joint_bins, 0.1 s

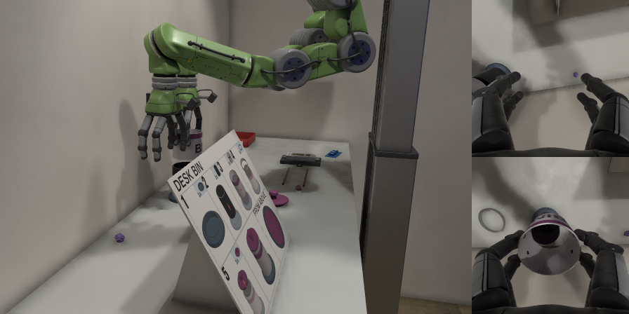R joints -43 34 10 67 124 143 77, 474 172 194, 0 0 -100, 0 100 0, 75, tips 19 -47 147, 18 44 147, -18 44 147, -18 -47 146. L joints 27 -20 85 43 132 133 2, 457 389 211, 4 -1 -100, 20 98 0, 96, tips 19 56 147, 18 -56 147, -18 -55 147, -18 56 147. Torso joints 841. Base. Camera 61 1347 465, 21 -94 -26, -97 -22 2

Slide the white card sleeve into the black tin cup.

130 129 125 127 132 123 129 123 128 128 128 128 128 128 128 128 128 128 128 128 129 129 127 127 129 128 128 195 128 128 128 128 128 128 128 128 128 128 128 128 128 128 128 128
